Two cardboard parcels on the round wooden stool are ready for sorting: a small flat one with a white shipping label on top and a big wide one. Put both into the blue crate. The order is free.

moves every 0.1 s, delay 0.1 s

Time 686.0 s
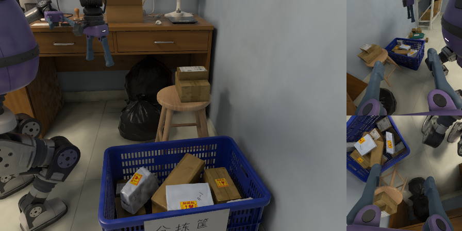C529 R434569468500600500422500562100e448474400 L366554568566528430428496431100e268566564

hold
R503500503499497499500 L501499497
R509501509498494498500 L501497493
R514501513496491498500 L502496488
R517501515495488497500e500581495 L503495485
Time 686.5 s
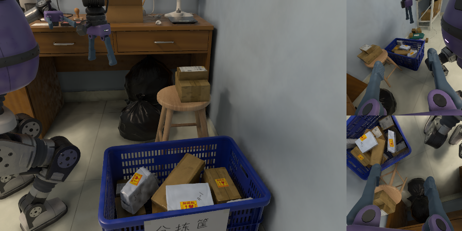C529 R436569471502600498418503557100e449480400 L366554566566528430428496431100e268566563

R519501517495487497500e496587505 L503495484
R521501520495485496500e497575521 L503495483
R522501523494484495500e501558530 L503494481
R523501524493483495500e507536534 L503493481
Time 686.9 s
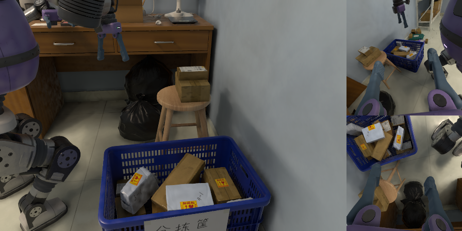C529 R446570481509599490407512535100e448520406 L368551558566529430428496431100e268568560

R523501523493483495500e511516533 L503493481
R523500523494483495500e512506530 L503494481
R523500523494483496500e510504529 L503494481
R523501522494484496500e510500527 L503494485
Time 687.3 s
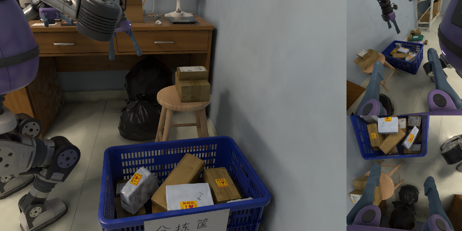C529 R456570491519597483402520508100e453525421 L369548549566529430428496431100e269569557

R523501522494484495500e508500526 L502496489
R524501523494483495500e506503525 L501498494
R523501523494483496500
R523501523495484496500
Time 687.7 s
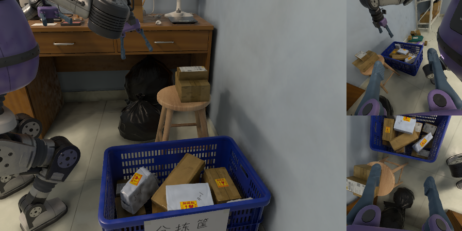C529 R466571500528594480405525484100e455525430 L370547546566528430428496431100e269569556

R523500523495484496500
R523500523494483495500
R523501523494483495500
R523501523494483496500
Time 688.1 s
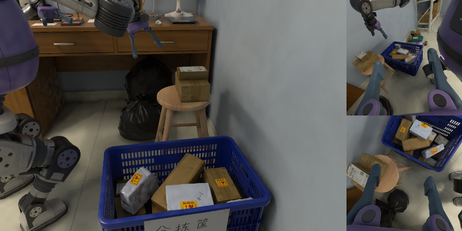C529 R477571511540589480415528455100e457526442 L370547546566528430428496431100e270569556

R523501523494483496500
R523501524495483496500
R523501524495483495500
R523500523494483495500
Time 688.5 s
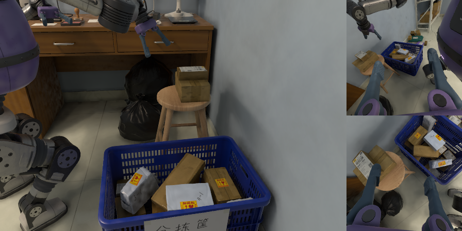C529 R487571522550585484432528432100e457524451 L370547546566528430428496431100e270569556

R523500523494484496500
R522501524494484496500
R522501524495483496500
R523500524495483496500
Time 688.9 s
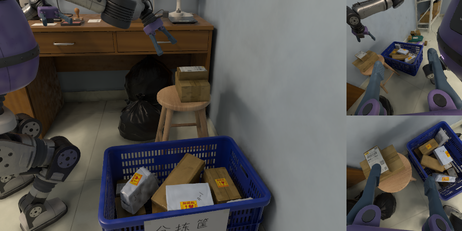C529 R498572532559580490453524415100e457523459 L370547546566528430428496431100e270569556

R523501523494483496500
R522501524494483495500
R522501524495483496500
R522501524495483496500
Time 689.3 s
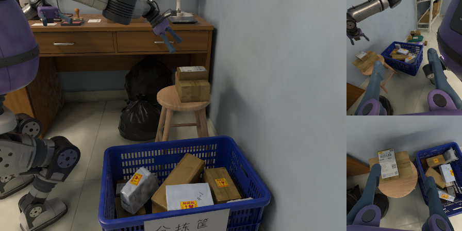C529 R508572543565576498477517404100e457521466 L370547546566528430428496431100e270569556

R522501524494483496500
R522501524494483496500
R521501523495484496500
R517501519496487497500
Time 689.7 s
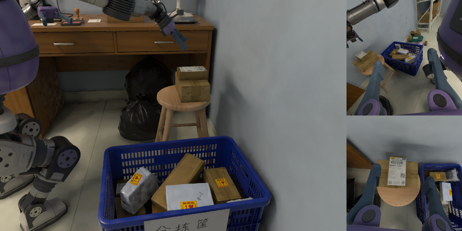C529 R517572552569572507500509400100e455520472 L370547546566528430428496431100e270569556

R512501514497490498500
R506501507
R502500502
R500500500
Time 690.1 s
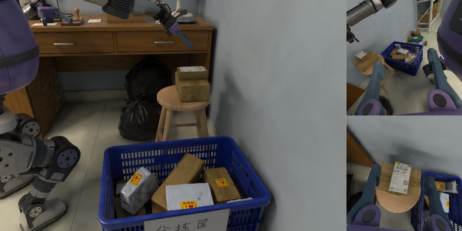C529 R521572557570571512512505401100e453519477 L370547546566528430428496431100e270569556

hold
R500501500 L500501500
R500505500e500506499 L500505500e500505500
R500513500e500514499 L500513500e500513500
R500521500e500520499 L500520500e500519499
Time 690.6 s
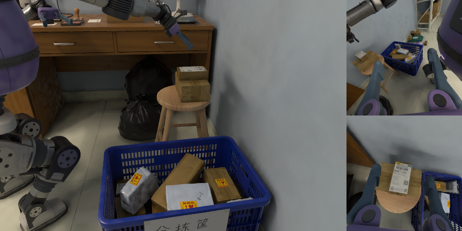C529 R521575557569571512512505401100e453522477 L370550546566528430428496431100e269572556

R500525500e499522500 L500525500e499521498
R500525500e499522500 L500525500e498521498
R500522500e500521500 L500522500e499520499
R500520500e500520499 L500519500e500520500
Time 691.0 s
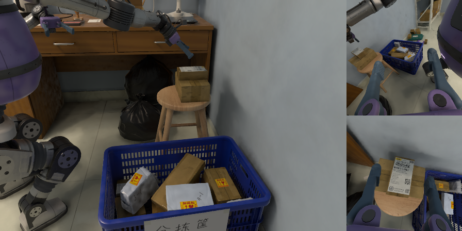C529 R521585557570571512512505401100e453529478 L370559546566528430428496431100e269579555

R500519500e501520499 L500519500e500520501
R500517500e501519499 L500518500e501520502
R500512500e502516498 L500512500e502518502
hold
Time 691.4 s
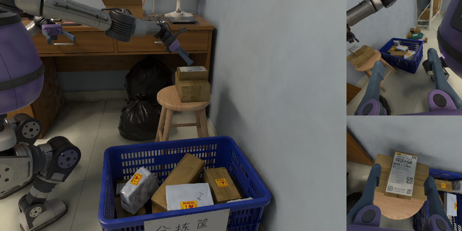C529 R521593557570571512512505401100e453540477 L370568546566528430428496431100e269590556

hold
hold
hold
hold
